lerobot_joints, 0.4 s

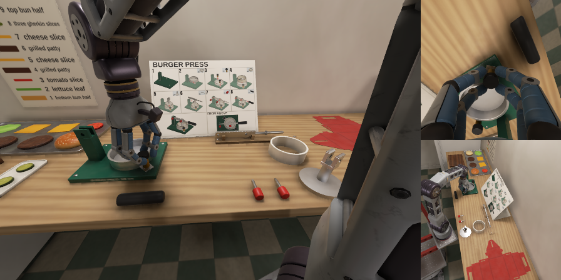R joints -31 1 107 0 71 -102, 680 213 66, 1 0 -100, -68 74 -1, 14, tips 18 -15 147, 18 15 147, -18 15 147, -18 -15 147. Torso joints 176. Base. Head -21 31. Camera 332 158 291, 80 -31 -51, -36 -93 0
{"j1.pos": -30.7, "j2.pos": 1.3, "j3.pos": 107.3, "j4.pos": -0.3, "j5.pos": 71.1, "j6.pos": -101.7, "grip.pos": 11, "thumb_x.pos": 18.4, "thumb_y.pos": -14.6, "thumb_z.pos": 146.9, "index_x.pos": 18.4, "index_y.pos": 15.4, "index_z.pos": 146.8, "middle_x.pos": -18.4, "middle_y.pos": 15.3, "middle_z.pos": 146.9, "ring_x.pos": -18.4, "ring_y.pos": -14.9, "ring_z.pos": 146.8, "t1.pos": 176.0, "forward.pos": 0.0, "left.pos": 0.0, "turn_left.pos": 0.0, "pan.pos": -20.8, "tilt.pos": 31.0}

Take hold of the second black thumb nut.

{"j1.pos": -30.7, "j2.pos": 1.3, "j3.pos": 107.4, "j4.pos": -0.4, "j5.pos": 71.0, "j6.pos": -154.1, "grip.pos": 4, "thumb_x.pos": 18.4, "thumb_y.pos": -8.6, "thumb_z.pos": 146.9, "index_x.pos": 18.4, "index_y.pos": 10.4, "index_z.pos": 146.8, "middle_x.pos": -18.4, "middle_y.pos": 9.3, "middle_z.pos": 146.9, "ring_x.pos": -18.4, "ring_y.pos": -9.9, "ring_z.pos": 146.8, "t1.pos": 176.0, "forward.pos": 0.0, "left.pos": 0.0, "turn_left.pos": 0.0, "pan.pos": -20.8, "tilt.pos": 31.0}
